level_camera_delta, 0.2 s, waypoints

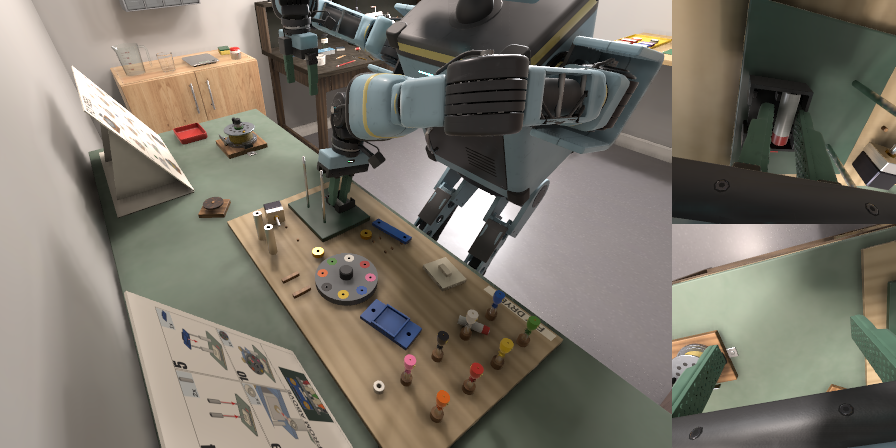R -99 291 925, -1 100 0, 55 0 -83, 110. L -10 476 666, -17 98 -11, -81 -20 -54, 19. Base. Camera 522, -2 64 77, 100 3 0

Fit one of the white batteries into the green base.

R500500500 L500500500500500500509 B500500500
